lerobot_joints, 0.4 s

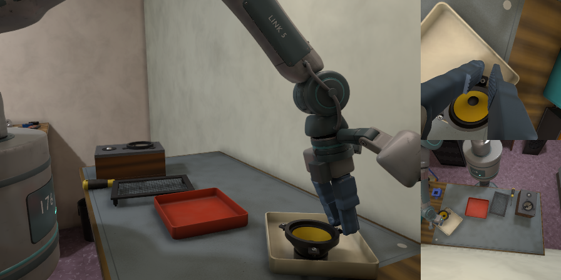R joints 10 60 82 -7 24 165, 715 -133 864, 23 -9 -97, 17 -98 13, 13. Torso joints 280. Base. Camera 365 -644 1140, 18 96 -19, 98 -19 -2
{"j1.pos": 10.0, "j2.pos": 59.7, "j3.pos": 81.9, "j4.pos": -6.8, "j5.pos": 24.4, "j6.pos": 165.2, "grip.pos": 14, "t1.pos": 280.0, "forward.pos": 0.0, "left.pos": 0.0, "turn_left.pos": 0.0}

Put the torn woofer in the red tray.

{"j1.pos": 10.0, "j2.pos": 58.8, "j3.pos": 82.0, "j4.pos": -6.6, "j5.pos": 25.3, "j6.pos": 165.0, "grip.pos": 39, "t1.pos": 280.0, "forward.pos": 0.0, "left.pos": 0.2, "turn_left.pos": 0.0}
